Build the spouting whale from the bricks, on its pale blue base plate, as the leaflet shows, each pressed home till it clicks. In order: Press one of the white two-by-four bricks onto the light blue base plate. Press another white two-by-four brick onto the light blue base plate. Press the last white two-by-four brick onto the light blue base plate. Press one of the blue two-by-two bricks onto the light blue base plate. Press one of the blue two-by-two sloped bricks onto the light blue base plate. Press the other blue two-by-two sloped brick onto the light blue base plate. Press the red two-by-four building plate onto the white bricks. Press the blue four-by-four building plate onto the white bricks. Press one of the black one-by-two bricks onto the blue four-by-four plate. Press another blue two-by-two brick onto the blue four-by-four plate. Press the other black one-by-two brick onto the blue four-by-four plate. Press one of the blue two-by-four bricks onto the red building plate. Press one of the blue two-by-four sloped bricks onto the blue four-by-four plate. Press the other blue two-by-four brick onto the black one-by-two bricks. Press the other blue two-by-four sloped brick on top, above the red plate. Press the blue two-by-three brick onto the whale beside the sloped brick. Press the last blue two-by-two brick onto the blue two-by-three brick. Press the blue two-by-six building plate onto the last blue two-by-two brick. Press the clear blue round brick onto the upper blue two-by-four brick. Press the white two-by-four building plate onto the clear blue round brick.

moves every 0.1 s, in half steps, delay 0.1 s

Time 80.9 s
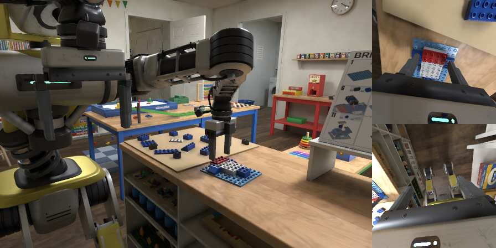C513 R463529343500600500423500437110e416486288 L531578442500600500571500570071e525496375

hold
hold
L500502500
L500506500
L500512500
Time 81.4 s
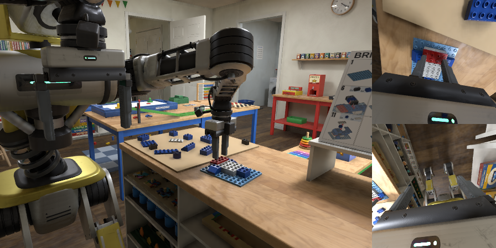C513 R463529343500600500423500437110e416486288 L531578442500600500571500571038e525496375

L500516500
L500518500
L500522500
L500530500
L500534500
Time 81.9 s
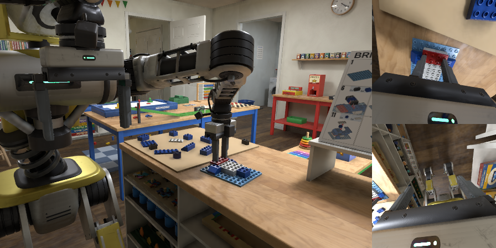C513 R462529342500600500422501437110e416486288 L531580442501600500571499571038e526498376

L500538500
hold
hold
L500520500
L500504500
L500500500
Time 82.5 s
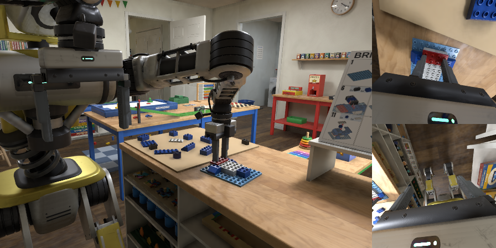C513 R463530343500600500422500437110e416486288 L531580442500600500571500571038e525498375

L499494502500498500500
L495474509500490500500
L492454521500480500500
L480450550500460500500
L469460581500442500540
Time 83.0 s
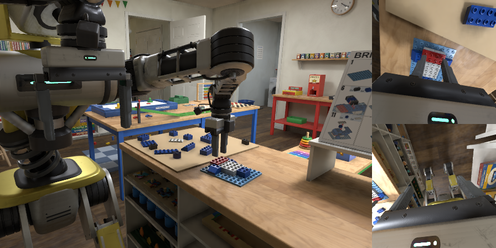C513 R463529343500600500422500437110e416486288 L530573445500600500563500578038e527494379

L464476592500432500540
L464488592500430500533
L460496584500430500500
L457500580500430500500
L453500572500430500500
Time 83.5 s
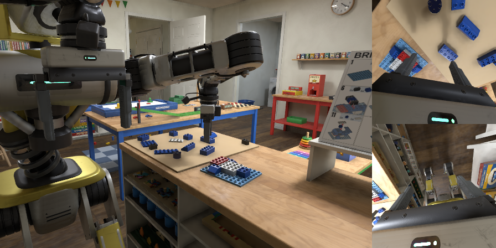C513 R463529343500600500423500437110e416486288 L520568469500600500504500600082e538495404

L450500567500430500500
L446502562502430501500
L443502557502430501500
L438500551500430500500
L437500549500430500500
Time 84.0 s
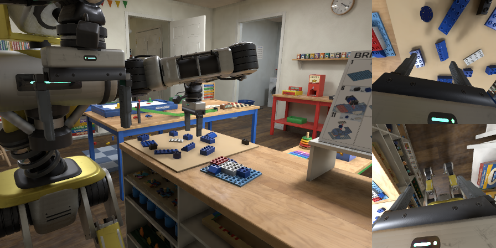C513 R463529343500600500423500437110e416486288 L506568486500600500442500582082e539499426

L431502545500430500500
L428502542500430500500
L421502536500430500500
L417502531502430501500
L410506525502430501500
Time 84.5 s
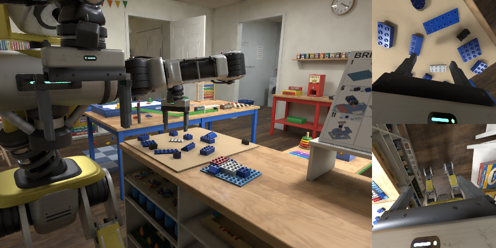C513 R463529343500600500423500437110e416486288 L486569497500600500404501529082e535504448

L406510524500432500500
L407526522500436500500
L416540520500442500500
L447544512499460502500
L478540506499478502500
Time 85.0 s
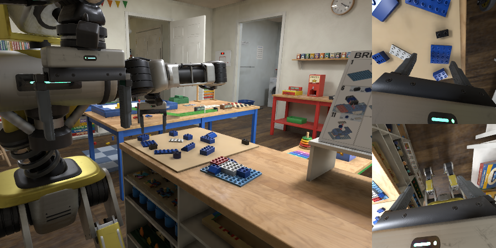C513 R463529343500600500423500437110e416486288 L463575503501600500404501471082e523510467

L496524501
L498508499502498501500
hold
L502500501500500500500
hold
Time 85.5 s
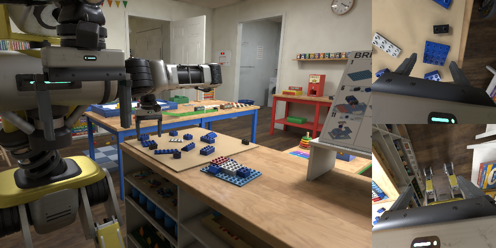C513 R463529343500600500422500437110e416486288 L461579503500600500406500465082e523511467

L500500500
hold
hold
L498500499
L498500501
L498500501
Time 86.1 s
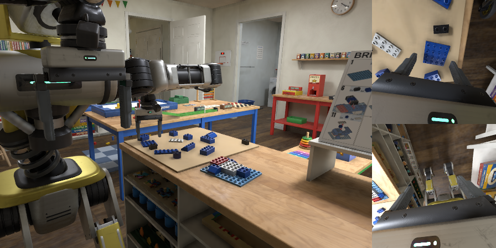C513 R463529343500600500423500437110e416486288 L461579503500600500406500465082e522511468

hold
hold
L500502494500498500500
L499508489500496500500
L500520492
L501530496
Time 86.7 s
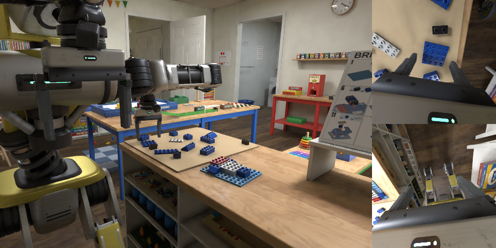C513 R463529343500600500423500437110e416486288 L461580502500600500407500464082e522511468

L500530500
L500522500
L500512500
L500506500
hold
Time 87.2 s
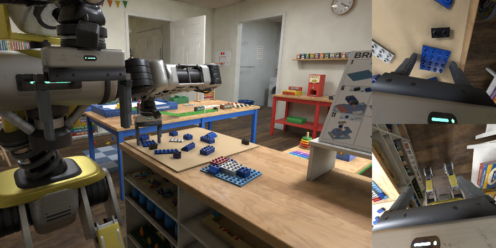C513 R463529343500600500423500437110e416486288 L461586502500600500407500464082e522512468

hold
L500500500500500500460
L500500500500500500460
L500500500500500500460
L500500500500500500490
